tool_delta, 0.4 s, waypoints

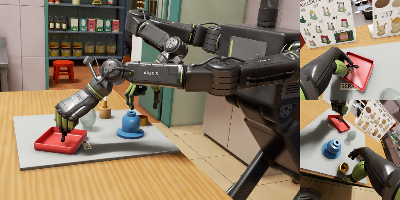R 3 378 1190, 1 100 -2, -98 0 -20, 66, tips 15 6 125, 24 87 125, 7 88 126, -10 40 66, -21 39 60. L -222 398 986, -25 93 28, 75 0 66, 0, tips 10 -35 125, 18 -55 126, 6 -45 63, -10 -43 56, -22 -42 51. Base. Camera 459, 2 29 96, 100 -7 0

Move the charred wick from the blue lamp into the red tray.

R499500511500497500501t500500500i500500500m500500500r500500500l500500499 L501501501500500500499t507475491i502523490m500500500r500501500l501501500 B500500500
